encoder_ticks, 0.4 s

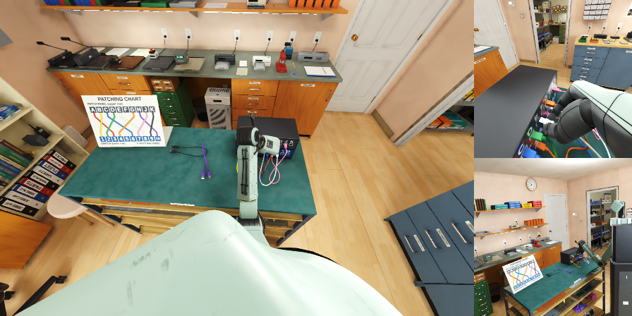R joints -60 23 112 -33 -105 90, 474 462 1005, 21 52 -83, 81 -57 -15, 1, tips 23 41 149, 22 70 150, 9 54 76, -13 52 67. Torso joints 633. Base. Head 59 52. Camera 69 65 1606, 32 53 -79, 86 -51 0
1371,2313,3320,1672,858,3078,1,23,41,149,22,70,150,9,54,76,-13,52,67,633,0,0,2048,2719,2639

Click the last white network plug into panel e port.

1371,2316,3313,1672,861,3080,0,22,48,147,22,64,148,9,54,78,-13,51,69,633,0,0,2048,2719,2639
